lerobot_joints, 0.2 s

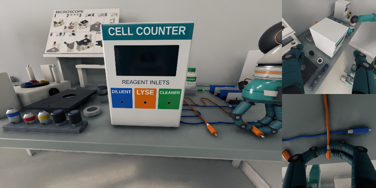R joints 62 73 -43 111 -100 92 -37, 444 -297 3, -7 0 -100, -6 -100 1, 5, tips 0 -13 128, 12 8 129, -12 10 130. L joints 12 100 50 123 -54 61 -97, 411 219 381, 46 -67 -58, -82 -57 0, 126, tips 0 75 145, 12 -74 147, -12 -74 147. Torso joints 407. Base. Camera 192 4 197, 94 5 -33, 5 -100 0
{"right_j1.pos": 62.4, "right_j2.pos": 72.7, "right_j3.pos": -42.8, "right_j4.pos": 111.1, "right_j5.pos": -100.3, "right_j6.pos": 91.7, "right_j7.pos": -36.7, "right_grip.pos": 4, "right_thumb_x.pos": 0.0, "right_thumb_y.pos": -12.8, "right_thumb_z.pos": 128.0, "right_index_x.pos": 11.5, "right_index_y.pos": 8.0, "right_index_z.pos": 128.9, "right_middle_x.pos": -11.5, "right_middle_y.pos": 10.2, "right_middle_z.pos": 129.9, "left_j1.pos": 11.8, "left_j2.pos": 99.5, "left_j3.pos": 49.7, "left_j4.pos": 123.4, "left_j5.pos": -53.6, "left_j6.pos": 61.0, "left_j7.pos": -97.5, "left_grip.pos": 100, "left_thumb_x.pos": 0.0, "left_thumb_y.pos": 75.1, "left_thumb_z.pos": 145.4, "left_index_x.pos": 11.5, "left_index_y.pos": -74.1, "left_index_z.pos": 146.5, "left_middle_x.pos": -11.5, "left_middle_y.pos": -74.1, "left_middle_z.pos": 146.5, "t1.pos": 407.3, "forward.pos": 0.0, "left.pos": 0.0, "turn_left.pos": 0.0}

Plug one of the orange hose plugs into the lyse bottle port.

{"right_j1.pos": 63.5, "right_j2.pos": 73.5, "right_j3.pos": -41.9, "right_j4.pos": 111.9, "right_j5.pos": -98.7, "right_j6.pos": 93.1, "right_j7.pos": -36.3, "right_grip.pos": 0, "right_thumb_x.pos": 0.0, "right_thumb_y.pos": 10.3, "right_thumb_z.pos": 109.1, "right_index_x.pos": 11.5, "right_index_y.pos": -12.0, "right_index_z.pos": 115.9, "right_middle_x.pos": -11.5, "right_middle_y.pos": -11.5, "right_middle_z.pos": 115.0, "left_j1.pos": 11.8, "left_j2.pos": 99.5, "left_j3.pos": 49.7, "left_j4.pos": 123.4, "left_j5.pos": -53.6, "left_j6.pos": 61.0, "left_j7.pos": -97.5, "left_grip.pos": 100, "left_thumb_x.pos": 0.0, "left_thumb_y.pos": 75.2, "left_thumb_z.pos": 145.4, "left_index_x.pos": 11.5, "left_index_y.pos": -74.1, "left_index_z.pos": 146.5, "left_middle_x.pos": -11.5, "left_middle_y.pos": -74.1, "left_middle_z.pos": 146.5, "t1.pos": 407.3, "forward.pos": -0.1, "left.pos": -0.3, "turn_left.pos": 0.0}
